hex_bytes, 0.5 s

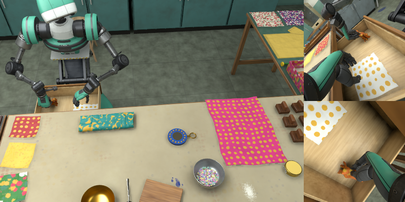R -704 1511 1320, -7 74 67, 8 68 -73, 0, tips 13 39 124, 22 48 125, 4 49 125, -13 47 122, -28 49 110. L -451 1440 1260, 0 100 1, 100 0 10, 40, tips 15 -19 124, 21 -74 125, 4 -75 125, -13 -75 121, -27 -77 110. Base. Camera 2270, 1 75 66, 100 -1 0

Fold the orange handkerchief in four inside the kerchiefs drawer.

7FD9677E66E08057F4FF1800800800800800800800800800800800800800800800800800800800800800944800800800800800800800800800800800800800800800800800800
